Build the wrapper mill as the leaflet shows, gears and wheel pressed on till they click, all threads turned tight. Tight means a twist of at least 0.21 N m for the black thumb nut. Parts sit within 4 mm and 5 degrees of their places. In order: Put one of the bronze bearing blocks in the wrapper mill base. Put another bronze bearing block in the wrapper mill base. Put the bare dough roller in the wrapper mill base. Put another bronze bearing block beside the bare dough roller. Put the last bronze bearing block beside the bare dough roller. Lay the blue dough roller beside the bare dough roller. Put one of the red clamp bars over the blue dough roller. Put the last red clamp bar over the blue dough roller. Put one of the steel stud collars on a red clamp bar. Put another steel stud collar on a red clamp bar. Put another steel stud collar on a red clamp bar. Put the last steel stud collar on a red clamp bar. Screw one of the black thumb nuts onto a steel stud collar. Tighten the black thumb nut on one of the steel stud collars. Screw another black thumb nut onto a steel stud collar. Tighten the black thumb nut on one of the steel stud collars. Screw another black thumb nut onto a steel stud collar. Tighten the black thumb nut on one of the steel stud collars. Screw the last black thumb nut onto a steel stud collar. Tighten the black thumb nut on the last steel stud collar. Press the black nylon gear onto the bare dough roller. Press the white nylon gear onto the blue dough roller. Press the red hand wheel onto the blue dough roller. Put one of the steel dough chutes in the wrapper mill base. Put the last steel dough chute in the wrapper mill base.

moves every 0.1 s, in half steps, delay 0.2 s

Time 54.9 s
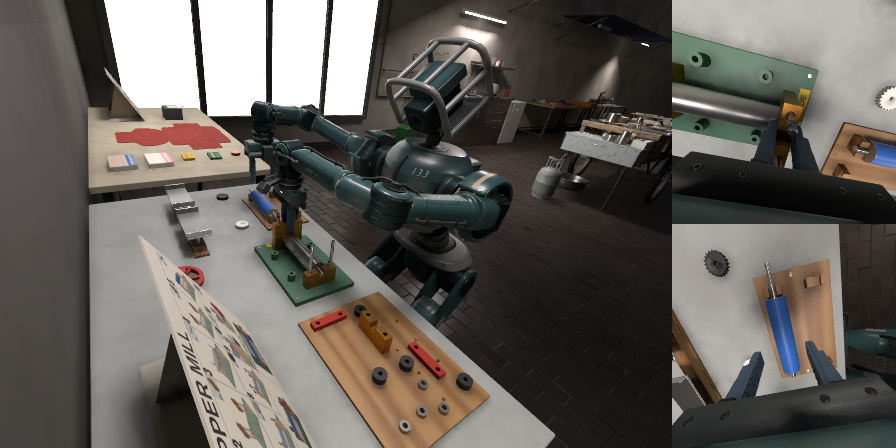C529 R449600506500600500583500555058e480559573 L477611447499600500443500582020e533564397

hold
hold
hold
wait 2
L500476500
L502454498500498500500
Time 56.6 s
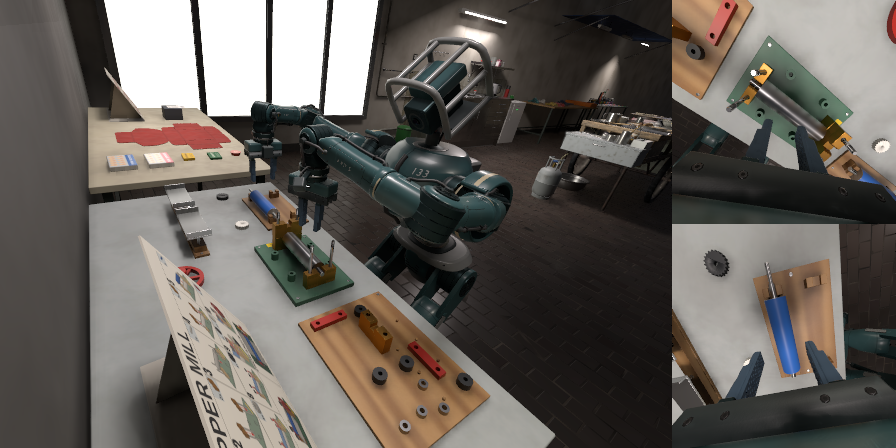C529 R449600506500600500583500555058e480559573 L495595422499600500412499547033e549556376

L557506422500458498500
L553514422500458498500
L551526424500460498500
L553532424500460498500
L555536426500460500500e582518470
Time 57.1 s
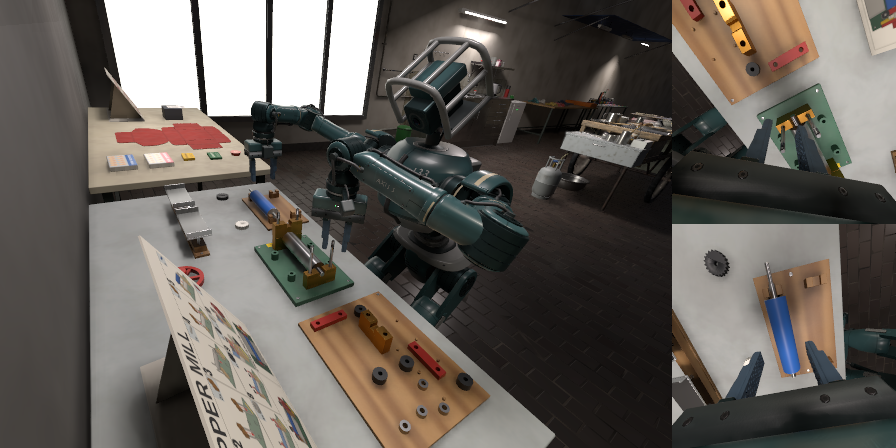C529 R449600506500600500583500555058e480559573 L511596400499600500400499508033e570558361

L555536426498460500500
L553534424498460500500
L551534426500460498500
L547532433500464498500
L542528443500470500500
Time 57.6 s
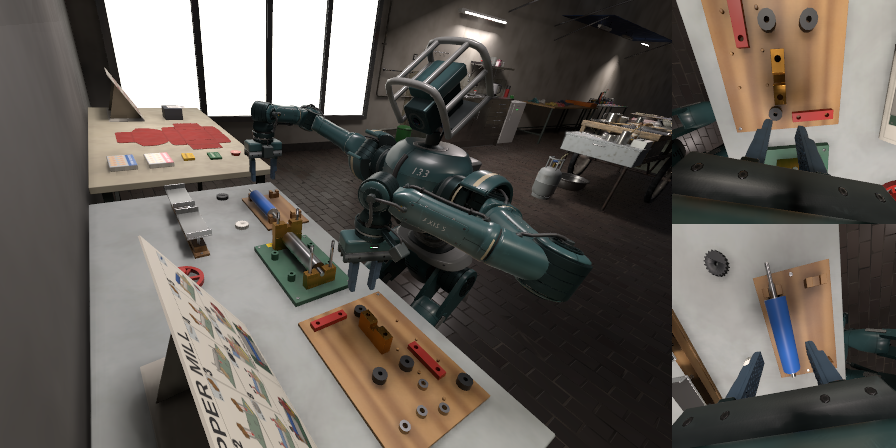C529 R449600506500600500583500555058e480559573 L526606380499600500405499470033e593565353

L529520458500478500500
L518512475500486498500
L507506487
L502502496498498500500
hold
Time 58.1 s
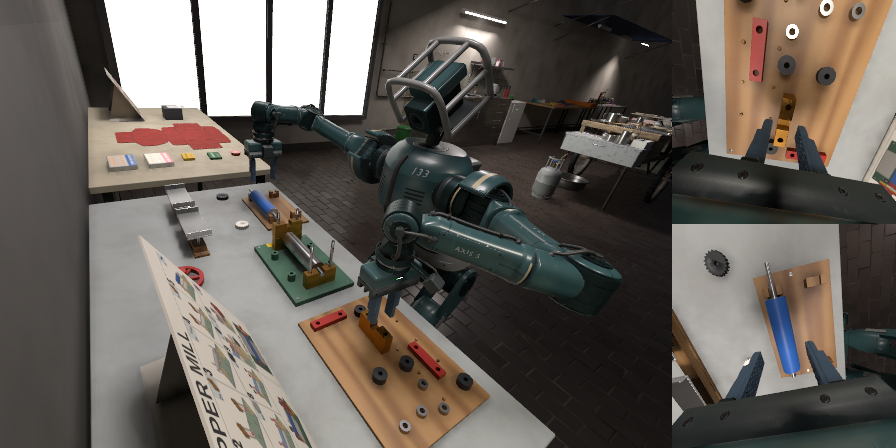C529 R449600506500600500583500555058e480559573 L534612368500600500414501449033e606569352

hold
hold
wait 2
L496516506502498500500
L493532511
L495540508502498498500
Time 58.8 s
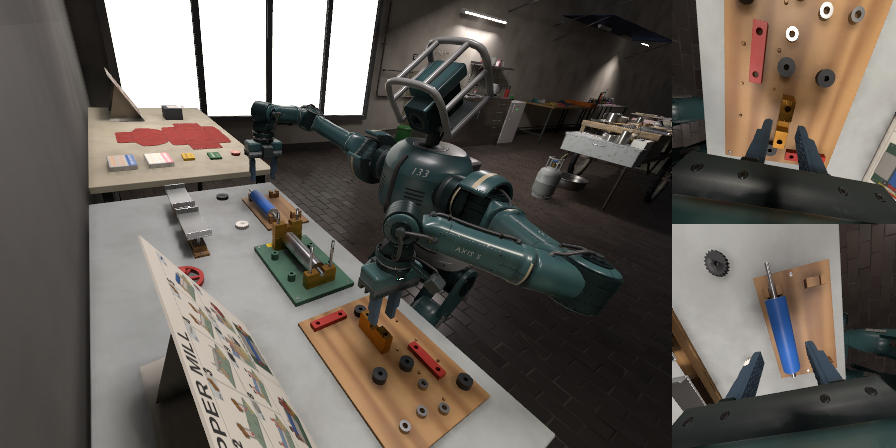C529 R449600506500600500583500555058e480559573 L534612368500600500414500449033e607569352

L496540504e494504500
Re500496498 L500534502
L500522502
L500512500
hold
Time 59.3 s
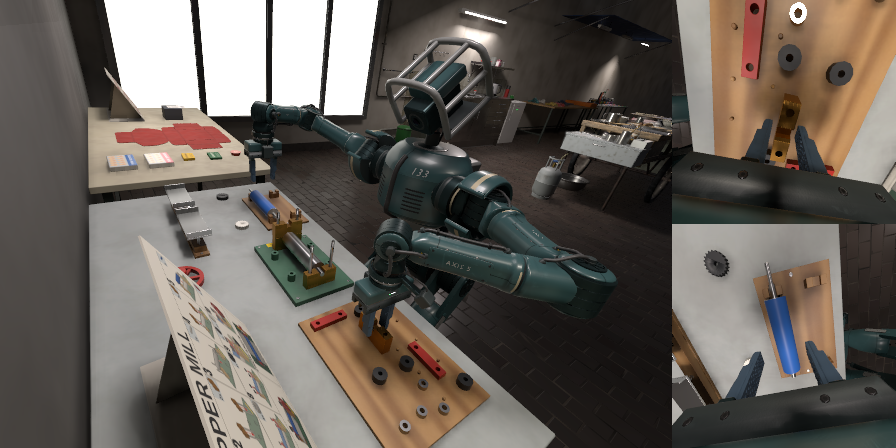C529 R449600506500600500583500555058e480558573 L533622369501600501415501448033e606571352

hold
L500500500500500500467
hold
hold
hold
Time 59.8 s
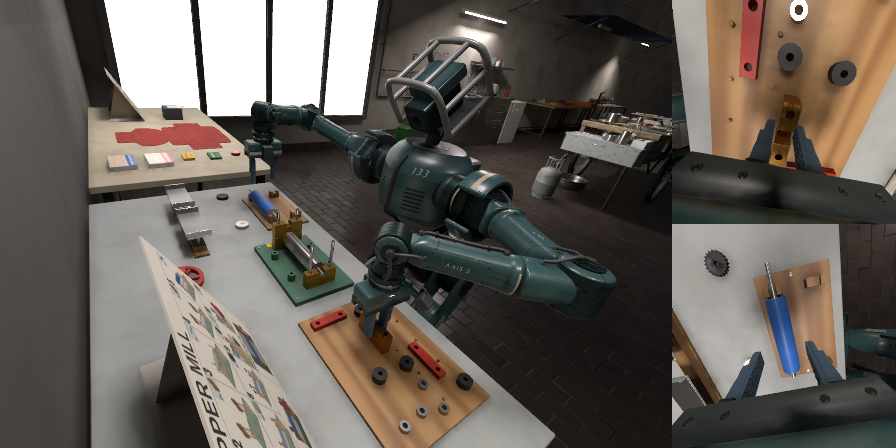C529 R449600506500600500583500555058e480558573 L533623369501600501415501448022e606571352

hold
hold
L500476502
L496454506500504500500
L487448515500516500500
L478454528500532500500
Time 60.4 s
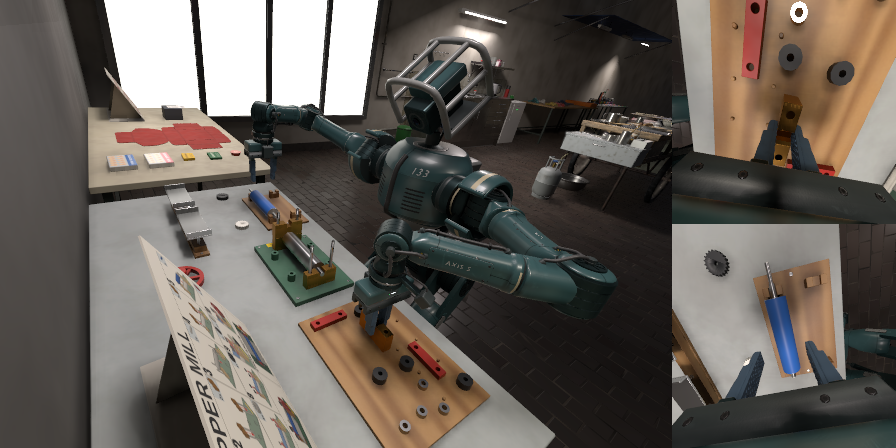C529 R449600506500600500583500555058e480558573 L533620369501600501414501448020e606571352

L469458538500544500500
L465460545500550502500
L465460549502552502500
L463458549502554502500
L463460547500552500500
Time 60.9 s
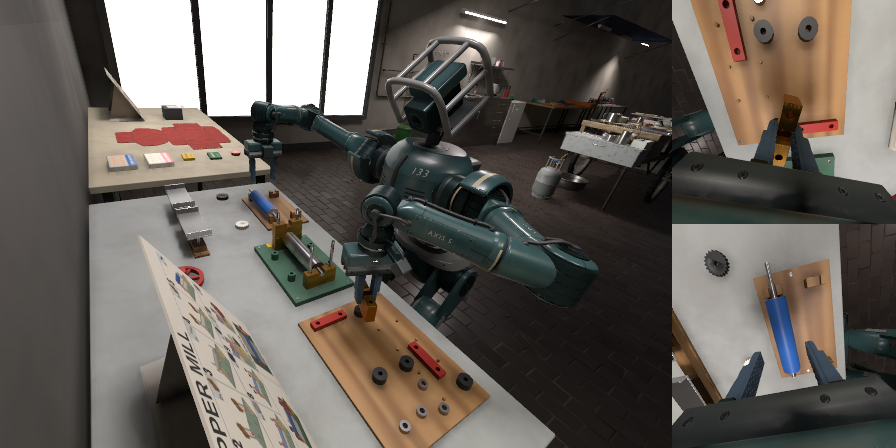C529 R449600506500600500583500555058e480558573 L526609379501600501402501483020e596566353

L463460547500552500500
L463460549502552502500
L465460547500552502500
L469464542500550500500
L471466540500546500500e461468523
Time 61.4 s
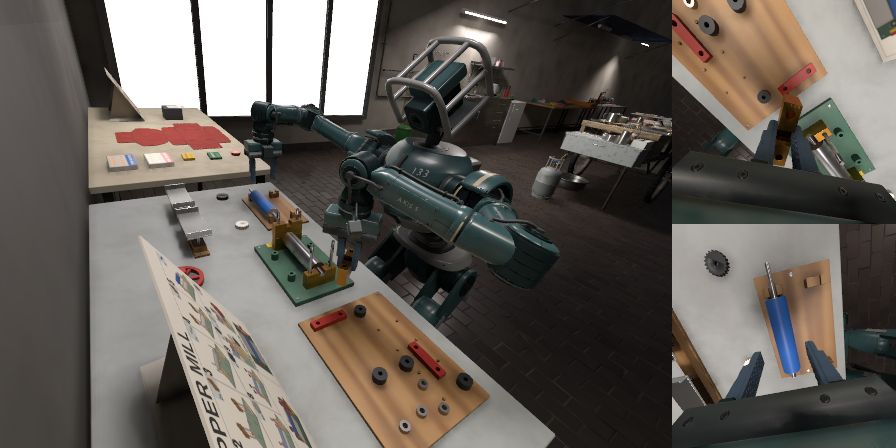C529 R449600506500600500583500555058e480558573 L516598392501600501406500533020e581562356

L469470540502544502500e466462524
L467474542500542502500e462470527
L469484542500542500500e460484525
L473492538500540500500
L480494525500530502500
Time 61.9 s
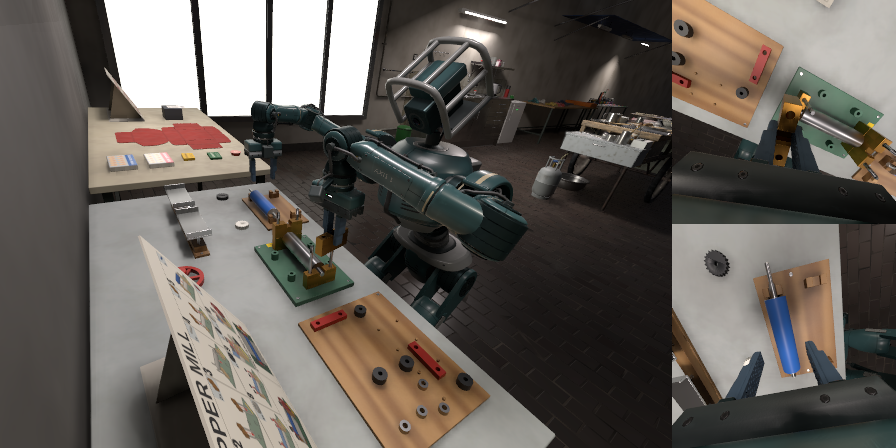C529 R449600506499600500583500555058e480558573 L507590404500600501429500570020e569554363

L489498517500518502500
L495498508500508500500
hold
hold
hold
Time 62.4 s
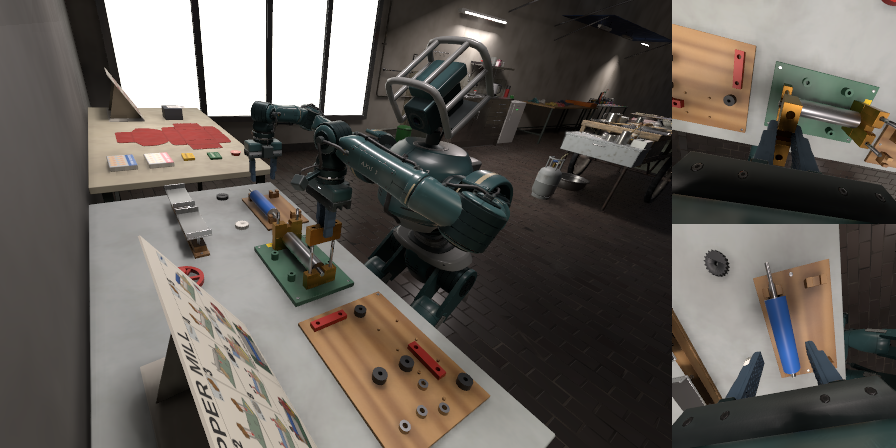C529 R449600506500600500583500555058e480558573 L503590409500600501444500583020e562554367

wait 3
L502498500
L502502500
L500504500500502502500
L500504498
L500504500
L500506500
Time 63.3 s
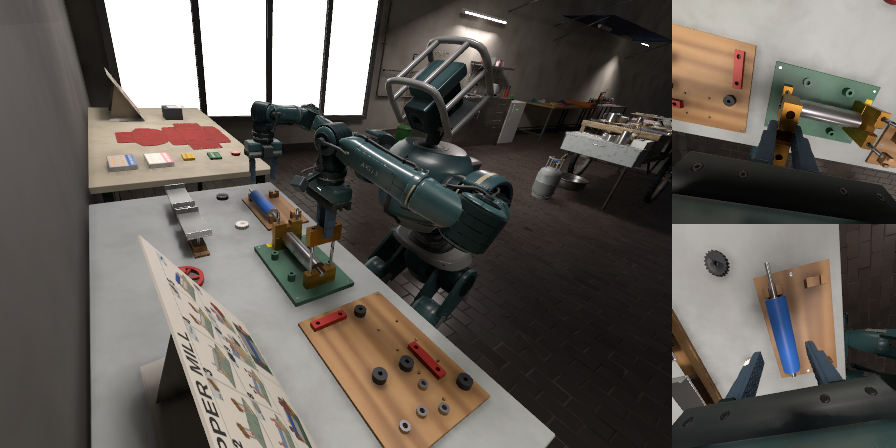C529 R449600506500600500583500555058e480558573 L503591409500600501445499583020e562554366

L500508500
L500508500
L500508500
L500508500
L500508500
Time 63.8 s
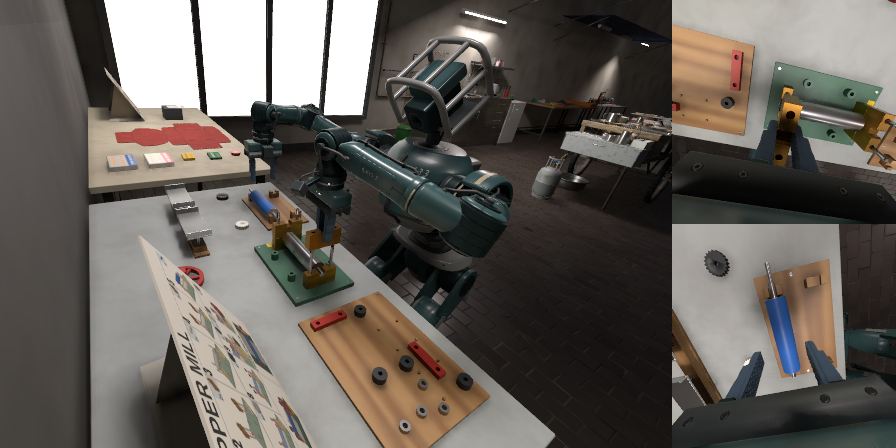C529 R449600506500600500583500555058e480558573 L503593409500600501445499583020e562556366

L500508500
L500508500
L500508500
L500506500
hold
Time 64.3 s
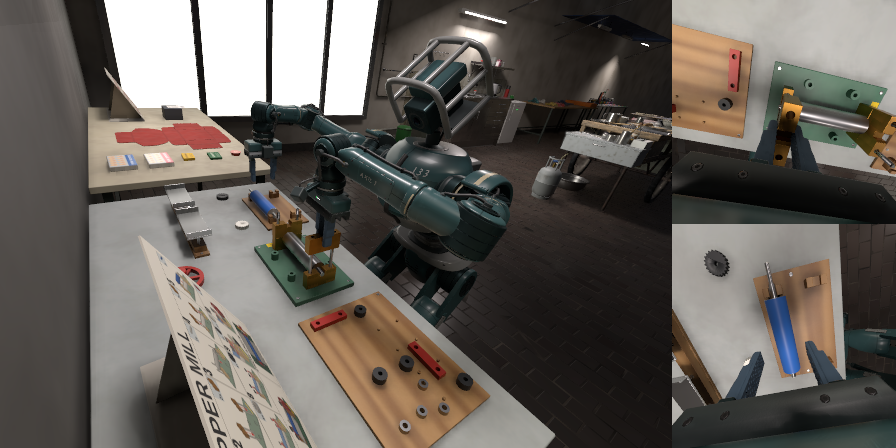C529 R449600506500600500583500555058e480558573 L503596409500600501445499583020e562557365

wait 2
L498502496
L498500498
L500500502
L500500506
L502500506
L502498498
L501496492
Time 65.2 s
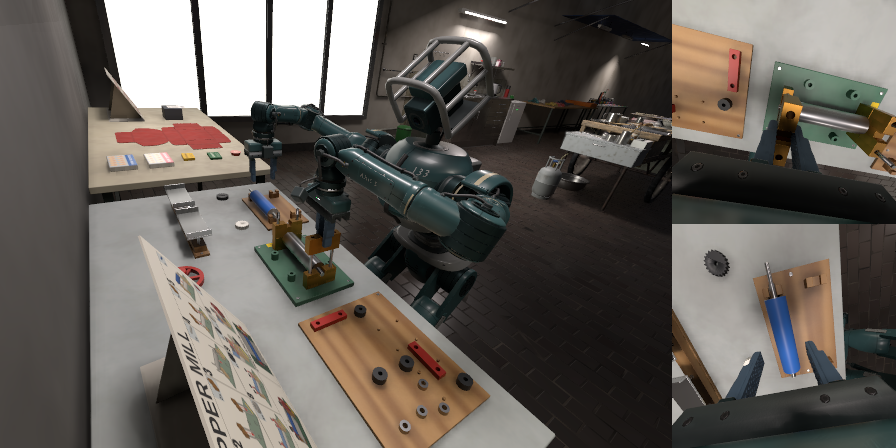C529 R449600506500600500583500555058e480558573 L503597409499600500445499583020e562557365

hold
L500498500
L500500500
L500502500
L500502500
